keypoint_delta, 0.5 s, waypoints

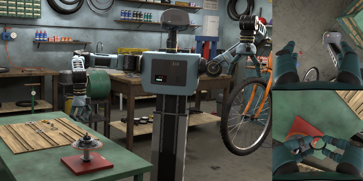R -245 425 1473, 5 100 0, 33 -2 94, 19, tips 19 -17 109, 19 18 110, -19 18 109, -19 -17 109. L 490 151 1423, 0 100 0, -97 0 24, 112, tips 19 66 131, 19 -66 131, -19 -66 131, -19 66 131. Base. Camera 595, 1 17 98, 100 -4 0

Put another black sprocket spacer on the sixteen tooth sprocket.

R539503408506500512496501483t500502498i500495497m500496499r500504497 L501500500499500500499500500 B500500500
